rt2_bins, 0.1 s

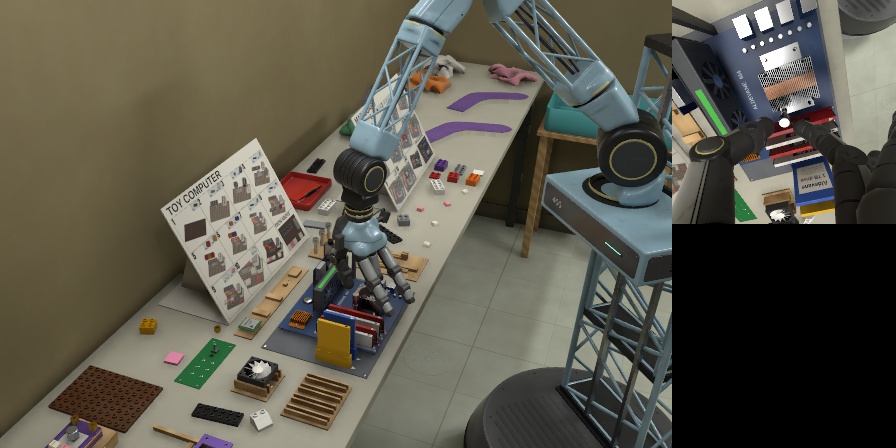R 637 -85 85, 0 0 -100, -47 88 0, 22, tips 0 -24 176, 30 125 157, 0 22 178, -30 120 161. Camera 1098 1171 1015, -27 -82 -50, -95 30 1

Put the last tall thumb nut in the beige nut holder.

0 129 128 124 128 128 128 217 128 128 128 128 128 128 128 128 128 128 127 129
